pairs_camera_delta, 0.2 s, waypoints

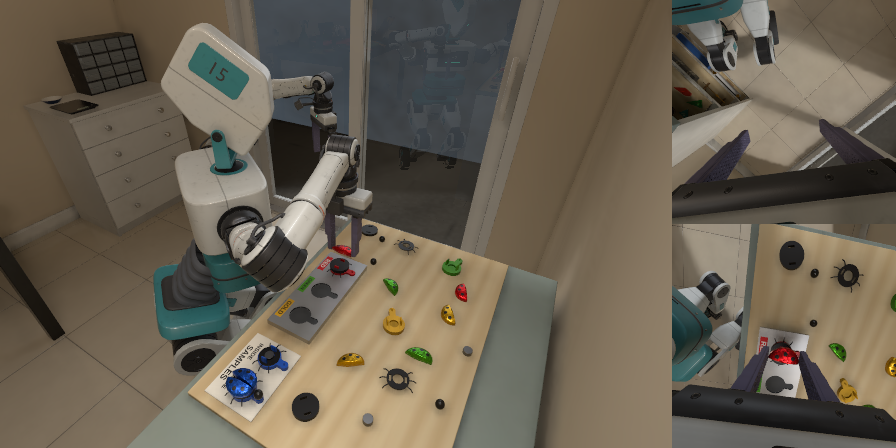R 18 57 922, 2 82 57, 87 26 -41, 55. L -44 -254 1361, 1 81 58, -42 -52 74, 128. Base. Camera 672, -1 -81 -58

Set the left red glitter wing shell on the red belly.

R: position x=-5 y=+10 z=+9 rotation rx=+0.4 ry=+0.5 rz=+1.6 grip=-10 | L: position x=+0 y=+0 z=+0 | base forward=+0 left=+0 turn_left=+0.0
